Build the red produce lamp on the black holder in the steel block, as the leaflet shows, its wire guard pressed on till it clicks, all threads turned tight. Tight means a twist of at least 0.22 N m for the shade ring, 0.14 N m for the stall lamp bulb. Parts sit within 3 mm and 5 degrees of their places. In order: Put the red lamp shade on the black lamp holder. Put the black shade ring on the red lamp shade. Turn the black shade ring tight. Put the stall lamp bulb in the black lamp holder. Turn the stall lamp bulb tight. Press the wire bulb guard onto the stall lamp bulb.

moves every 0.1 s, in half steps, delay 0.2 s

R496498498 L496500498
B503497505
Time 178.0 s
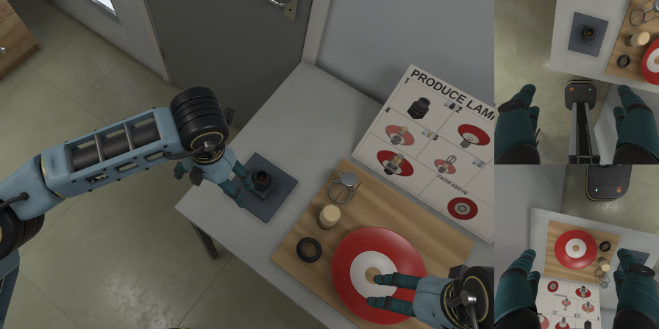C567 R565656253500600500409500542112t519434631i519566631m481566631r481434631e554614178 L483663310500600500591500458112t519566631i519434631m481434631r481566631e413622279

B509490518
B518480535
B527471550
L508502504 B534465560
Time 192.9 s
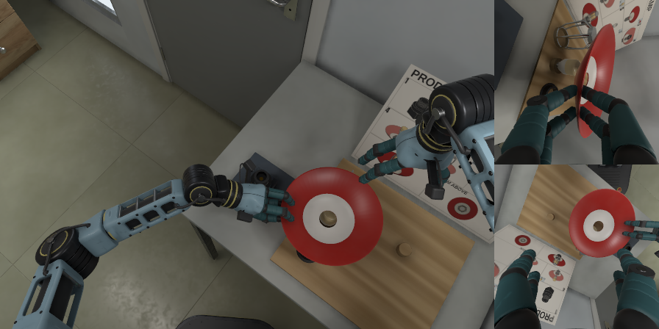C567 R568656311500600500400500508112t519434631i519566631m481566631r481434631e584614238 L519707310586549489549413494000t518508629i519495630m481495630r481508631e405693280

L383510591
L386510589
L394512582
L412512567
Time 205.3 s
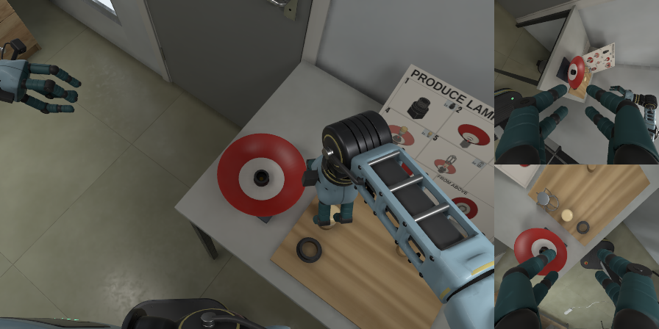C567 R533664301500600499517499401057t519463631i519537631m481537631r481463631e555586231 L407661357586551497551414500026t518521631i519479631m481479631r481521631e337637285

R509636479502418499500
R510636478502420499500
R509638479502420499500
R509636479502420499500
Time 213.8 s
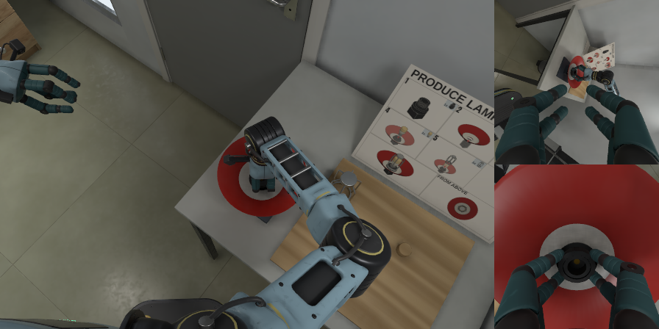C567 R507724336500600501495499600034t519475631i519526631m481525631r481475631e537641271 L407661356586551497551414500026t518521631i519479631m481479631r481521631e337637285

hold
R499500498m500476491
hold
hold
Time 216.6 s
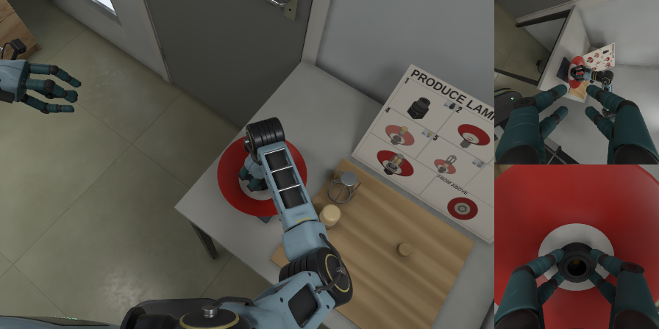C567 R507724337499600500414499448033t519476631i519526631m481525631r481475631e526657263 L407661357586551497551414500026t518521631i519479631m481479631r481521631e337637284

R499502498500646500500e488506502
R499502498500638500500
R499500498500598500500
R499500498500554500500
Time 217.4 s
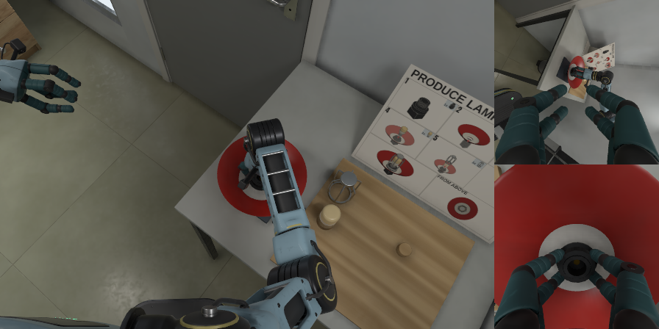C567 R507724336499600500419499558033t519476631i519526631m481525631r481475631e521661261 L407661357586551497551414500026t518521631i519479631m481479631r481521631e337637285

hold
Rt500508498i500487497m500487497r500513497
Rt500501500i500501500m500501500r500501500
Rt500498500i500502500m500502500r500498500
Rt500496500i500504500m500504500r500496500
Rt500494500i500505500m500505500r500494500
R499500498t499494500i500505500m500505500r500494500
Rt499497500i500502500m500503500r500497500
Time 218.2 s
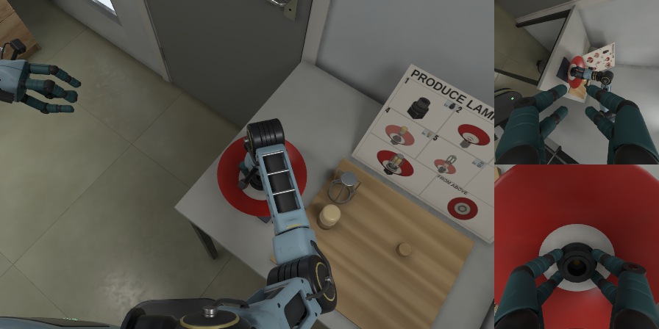C567 R507724336499600500419500559038t519474631i519528631m481528631r481473631e521661261 L407661357586551497551414500026t518521631i519479631m481479631r481521631e337637285

Rm500501500
R500498497500476500500
R500498497500434500500
R500498497500396500500
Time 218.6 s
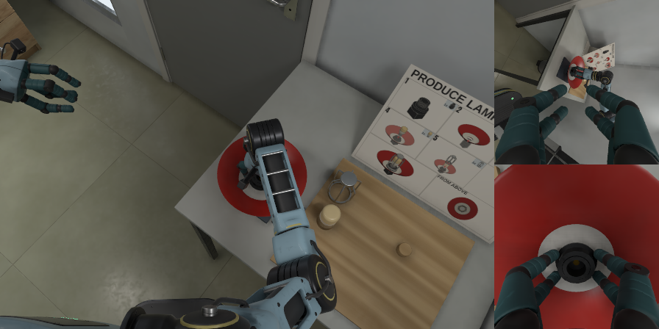C567 R507724337499600500419499558048t518468631i519532631m481532631r481468631e521661261 L407661357586551497551414500026t518521631i519479631m481479631r481521631e337637284

R500498497500374500500
R500498497500366500500
R500500497498362501500
R500498497498362501500
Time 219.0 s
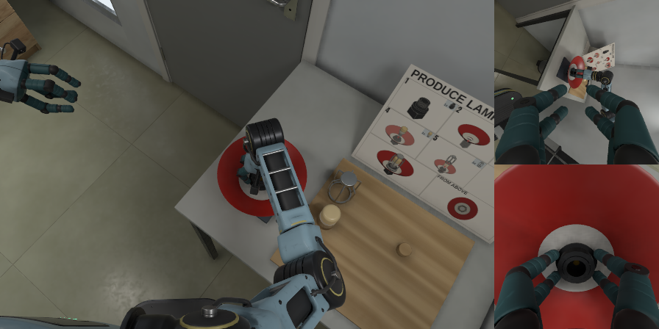C567 R507724336500600500401500515048t518468631i519532631m481532631r481468631e524659262 L407661357586551497551414500026t518521631i519479631m481479631r481521631e337637284

R500498497498362501500
R499498498500362500500
R499498498501362502500
R500500497500360500500
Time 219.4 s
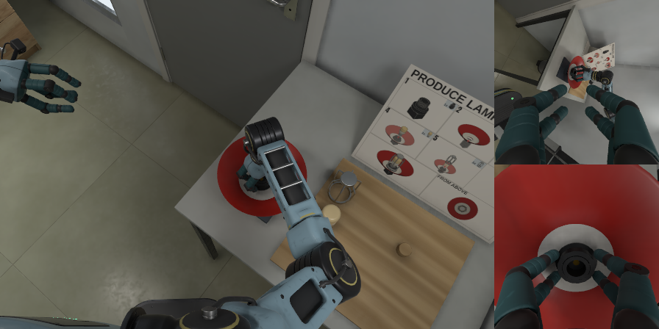C567 R507724336500600499414500449048t518468631i519532631m481532631r481468631e529654264 L407661357586551497551414500026t518521631i519479631m481479631r481521631e337637284

R500498497500360500500
R500498497500362500500e509484511
R500498497498362501500
R500498497498362501500
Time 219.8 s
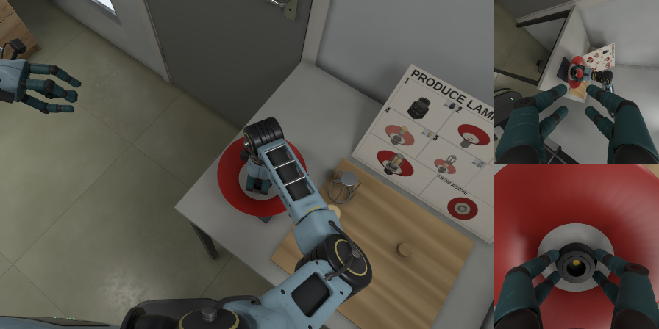C567 R507724336501600500486500401048t518468631i519532631m481532631r481468631e532650266 L407661357586551497551414500026t518521631i519479631m481479631r481521631e337637284

R500498497500362500500
R499498498501362502500
R500498497500362500500
R499498498498362501500
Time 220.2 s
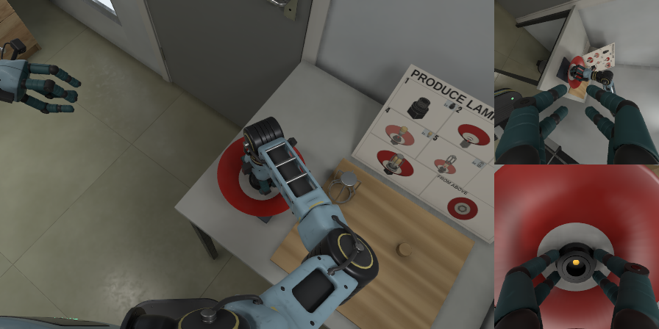C567 R507724336501600500560499420048t518468631i519532631m481532631r481468631e534647268 L407661357586551497551414500026t518521631i519479631m481479631r481521631e337637284

R500498497498360501500
R500498497498360501500
R500500497501362502500
R499498498501362502500
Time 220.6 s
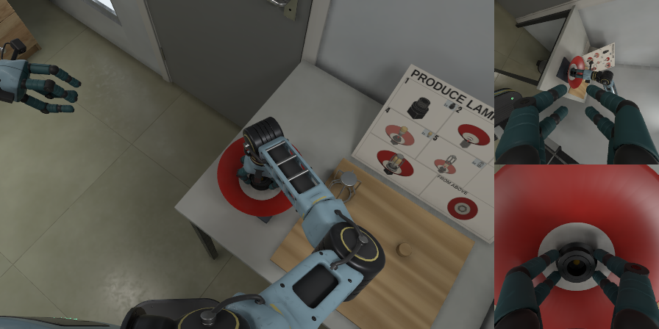C567 R507724336501600500599499486048t518468631i519532631m481532631r481468631e535644269 L407661357586551497551414500026t518521631i519479631m481479631r481521631e337637284

R500498497500362500500
R500498497500362500500
R500498497500362500500
R499498498498384501500
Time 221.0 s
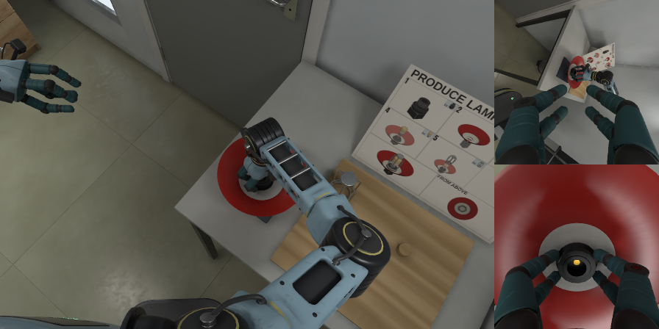C567 R507724336500600501580499560048t518468631i519532631m481532631r481468631e537642270 L407661357586551497551414500026t518521631i519479631m481479631r481521631e337637284

R499498498500426500500
R500498500
hold
hold
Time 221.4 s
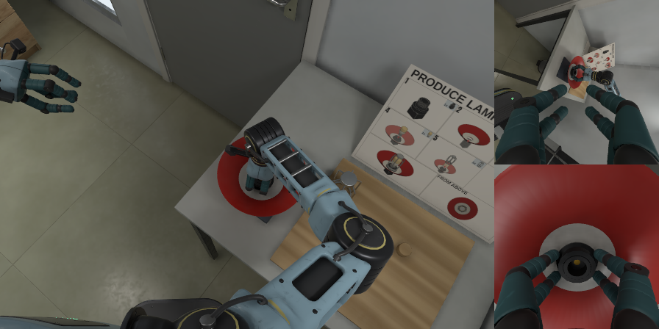C567 R507724336500600501525499597048t518468631i519532631m481532631r481468631e537640272 L407661357586551497551414500026t518521631i519479631m481479631r481521631e337637284

hold
Rt500505500i500495500m500495500r500505500
hold
Rt500505500i500495500m500495500r500505500
Rt500502500i500495500m500495500r500505500
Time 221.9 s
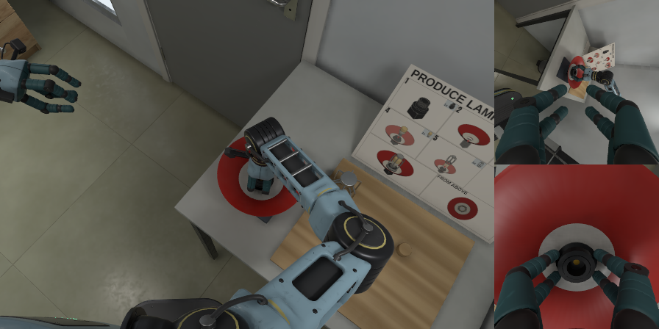C567 R507724337500600501521499598046t518469631i519531631m481531631r481469631e537639272 L407661357586551497551414500026t518521631i519479631m481479631r481521631e337637284

Rt500499500i500495500m500495500r500505500
Rt500503499i500496499m500496499r500504499
Rt500510498i500487497m500487497r500513497
Rt500513497i500482495m500483495r500518495
R500498497500506500500i500483495m500483495
R500498497500544500500
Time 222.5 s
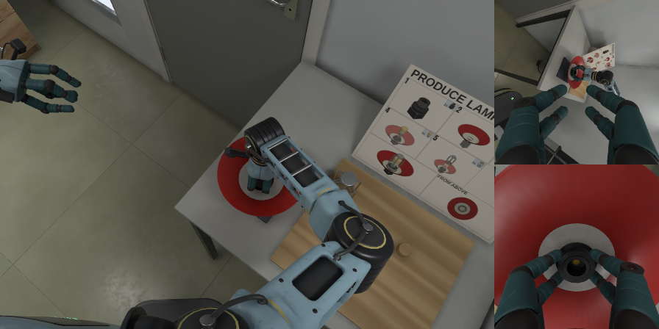C567 R507724337500600501521499598036t518473631i519526631m481526631r481474631e537639272 L407661357586551497551414500026t518521631i519479631m481479631r481521631e337637284

R500500497500586500500e492516496
R500500497500618500500
R500500497500632500500t500512497i500481494m500481494r500519494
R499500498500636500500t500514496i500478493m500478493r500521493
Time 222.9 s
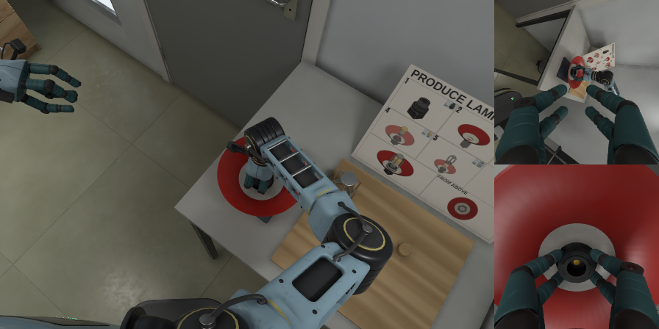C567 R507724337500600501547500588035t519474631i519525631m481526631r481475631e537640271 L407661357586551497551414500026t518521631i519479631m481479631r481521631e337637284

R499500498500638500500t500516495i500476491m500476491r500524491
R499500498502638499500
R500500497502638499500
R500500497502638499500
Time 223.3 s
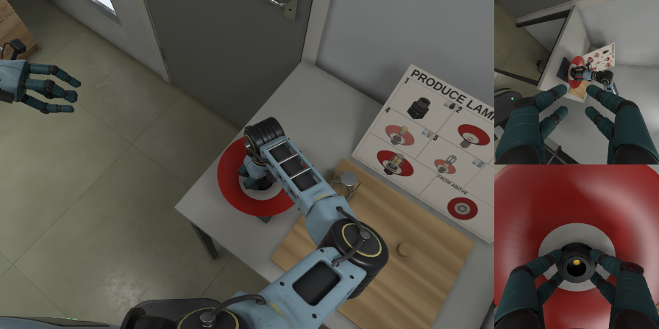C567 R507725336500600500595500531035t519474631i519525631m481525631r481475631e536643270 L407661357586551497551414500026t518521631i519479631m481479631r481521631e337637284

R500500497500638500500
R500500497500638500500
R500500497500638500500e484524493
R500500497502638499500
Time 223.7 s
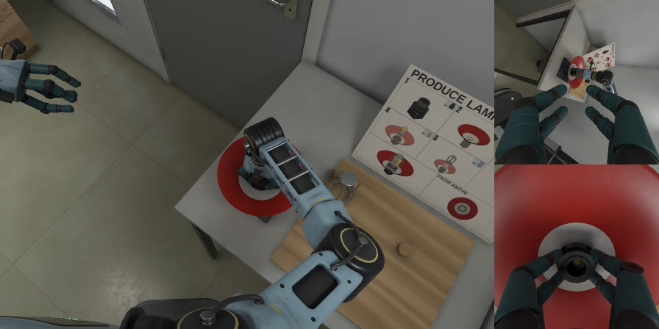C567 R507725336500600500589500454035t519474630i519525631m481525631r481475631e535645269 L407661357586551497551414500026t518521631i519479631m481479631r481521631e337637284

R500500497500638497500
R500500497499638498500
R500500497500638500500
R500500497500638500500
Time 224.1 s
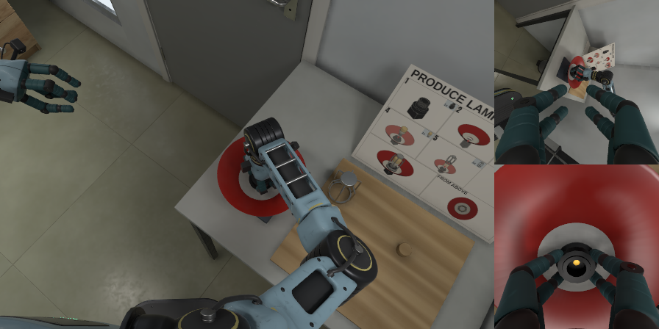C567 R507725336500600500531500405035t519474630i519525631m481525631r481475631e533648267 L407661357586551497551414500026t518521631i519479631m481479631r481521631e337637284

R500500497500638500500
R500500497499638498500
R500500497499638498500
R500500497499638498500e474528491
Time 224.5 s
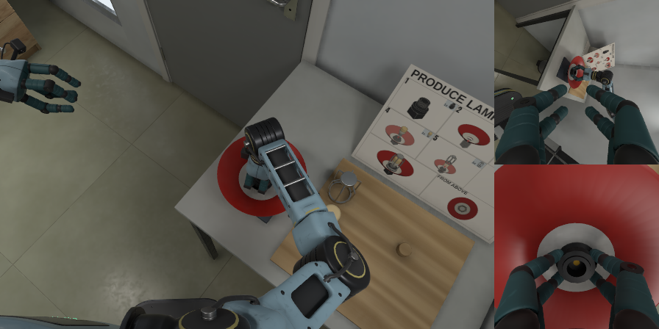C567 R507725337500600500455500411035t519474630i519525631m481525631r481475631e531652266 L407661357586551497551414500026t518521631i519479631m481479631r481521631e337637284

R500500497500640500500
R500500497500638500500
R500500497500638500500
R500500497500638500500
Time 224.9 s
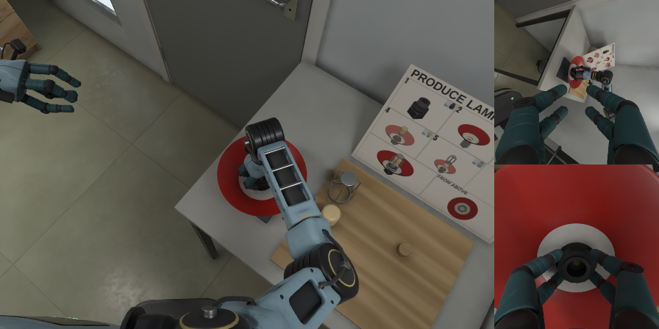C567 R507725337499600500405499469035t519474630i519525631m481525631r481475631e528656264 L407661357586551497551414500026t518521631i519479631m481479631r481521631e337637284

R499500496500632500500
R499500496500596500500
hold
hold
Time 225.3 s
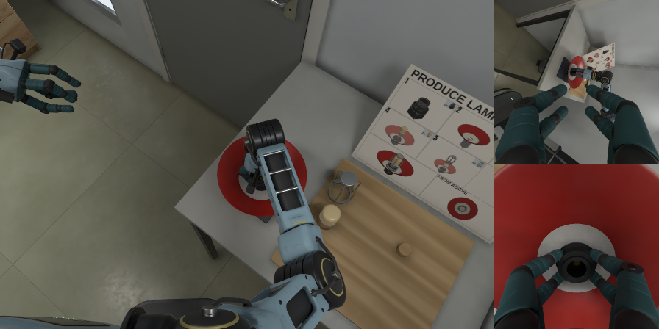C567 R507725337499600500407499536035t519474630i519525631m481525631r481475631e524659262 L407661357586551497551414500026t518521631i519479631m481479631r481521631e337637284

hold
hold
hold
Rt500508498i500487496m500488496r500512496
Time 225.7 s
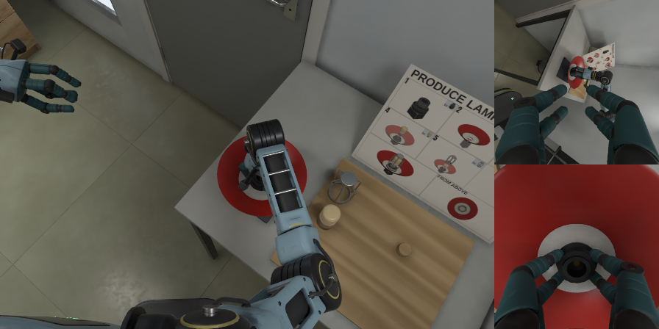C567 R507725337499600500418499557035t519474630i519525631m481525631r481475631e522661261 L407661357586551497551414500026t518521631i519479631m481479631r481521631e337637284

Rt500501500i500501500m500501500r500501500
Rt500498500i500502500m500502500r500498500
Rt500496500i500504500m500504500r500496500
Rt500495500i500504500m500504500r500495500
Rt500497500i500503500
hold
Rr500498500
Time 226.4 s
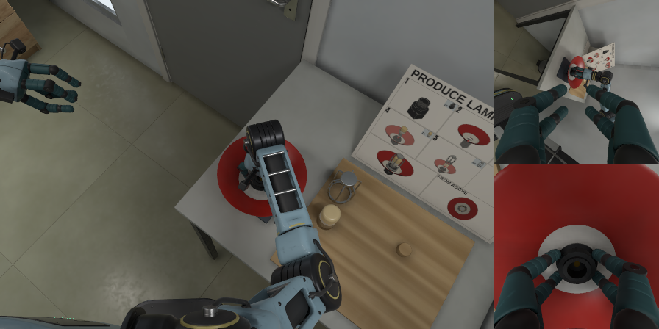C567 R507725336499600500417499556044t519470631i519530631m481530631r481471631e522661261 L407661357586551497551414500026t518521631i519479631m481479631r481521631e337637284

R500498500500476500500t500499500i500501500
R500498500500434500500
R502498499500396500500e516482513
R500498497500374500500m500501500
R500498497500366500500
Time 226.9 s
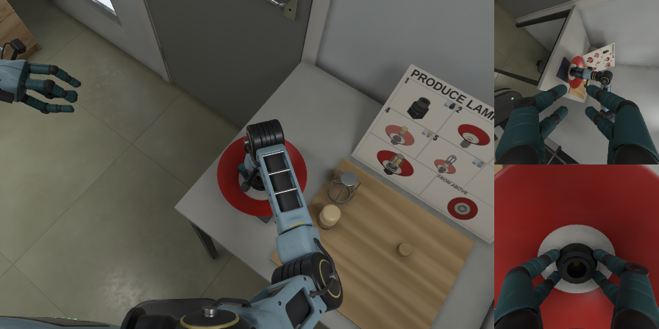C567 R507725336499600500414499551046t519469631i519531631m481531631r481469631e523660262 L407661357586551497551414500026t518521631i519479631m481479631r481521631e337637285

R500498497500362500500
R500498497500362500500
R500498497500362500500
R500498497500362500500
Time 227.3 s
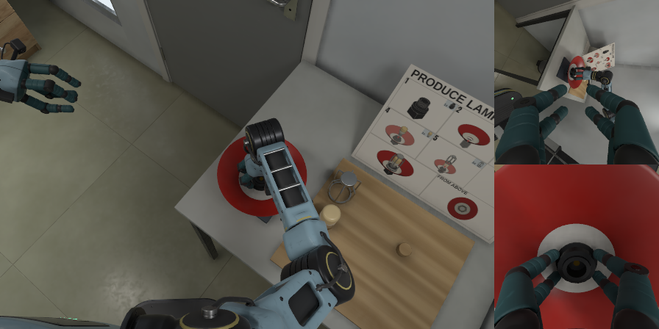C567 R507725336500600500403500474047t519468631i519531631m481532631r481468631e527656263 L407661357586551497551414500026t518521631i519479631m481479631r481521631e337637284

R500498497498362501500
R500498497498362501500
R500498497500360500500
R499498498500360500500e509486511
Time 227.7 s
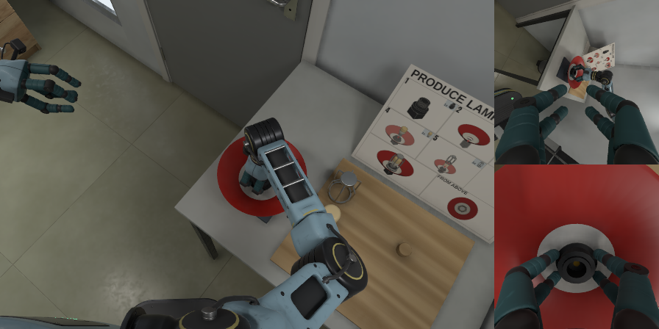C567 R507725336500600500450500413047t519468631i519531631m481532631r481468631e531652266 L407661357586551497551414500026t518521631i519479631m481479631r481521631e337637284

R500500497500360500500
R500498497500362500500
R500498497498362501500
R499498498498362501500
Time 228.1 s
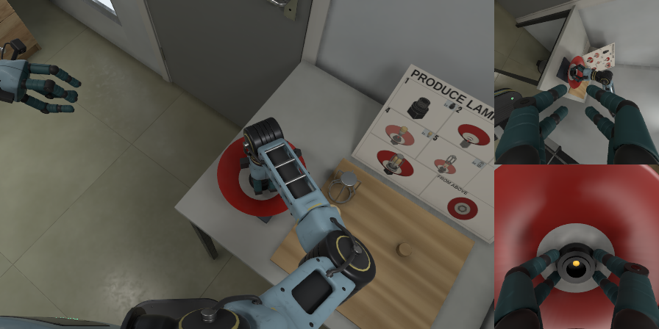C567 R507725336501600500527499404047t519468631i519531631m481532631r481468631e533649267 L407661357586551497551414500026t518521631i519479631m481479631r481521631e337637284

R499498498498362501500
R499498498501362502500
R500498497501362502500
R502498499501362502500
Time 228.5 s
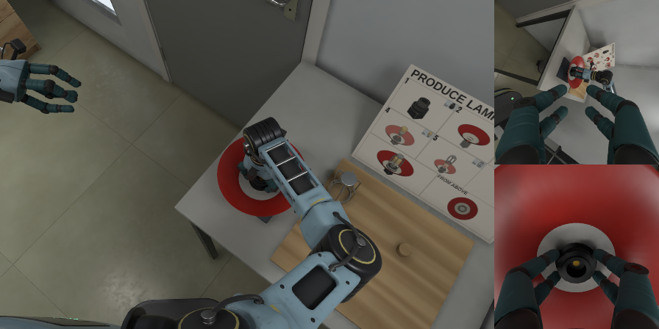C567 R507725336501600500582499443047t519468631i519531631m481532631r481468631e534646269 L407661357586551497551414500026t518521631i519479631m481479631r481521631e337637284

R500498497500360500500
R500498497500360500500
R500498497498362501500
R499498498498362501500
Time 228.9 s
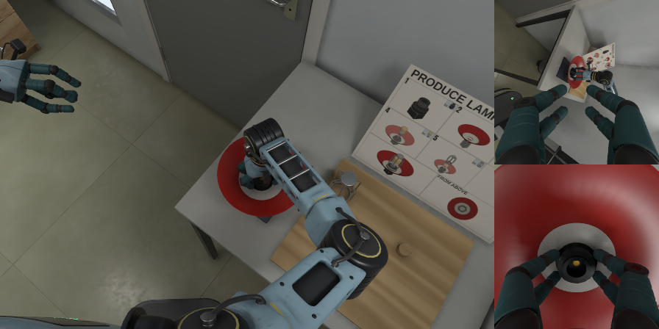C567 R507725337500600501596499527047t519468631i519531631m481532631r481468631e536643270 L407661357586551497551414500026t518521631i519479631m481479631r481521631e337637284

R499498498500362500500
R499498498500384500500
R500500497500426500500
hold
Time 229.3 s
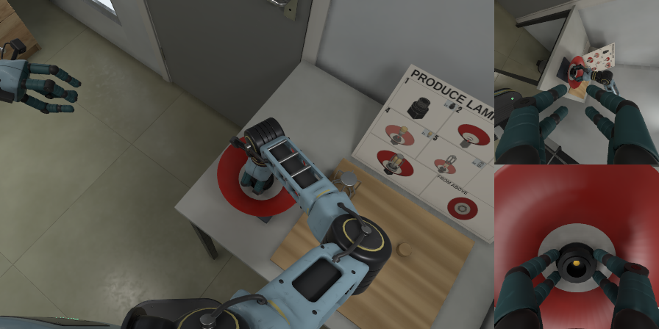C567 R507725336500600501549500587047t519468631i519531631m481532631r481468631e537641271 L407661357586551497551414500026t518521631i519479631m481479631r481521631e337637284

hold
hold
hold
Rt500505500i500495500m500495500r500505500
